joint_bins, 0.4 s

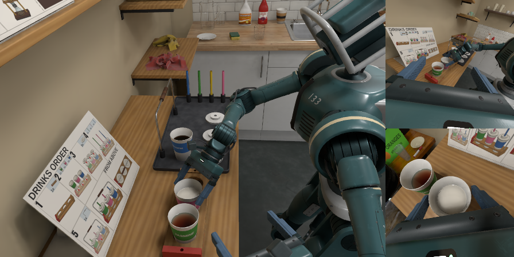R joints 64 1 -79 92 -144 64 40, 465 195 113, 46 54 -70, 76 -65 0, 100. L joints -20 52 72 97 135 -101 131, 279 477 329, 55 -82 -16, -83 -56 0, 110. Torso joints 446. Base. Camera 274 867 827, 20 -80 -57, -98 -20 -5

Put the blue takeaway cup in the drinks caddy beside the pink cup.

141 128 133 135 140 139 131 232 128 128 128 128 128 128 128 255 127 128 128 128
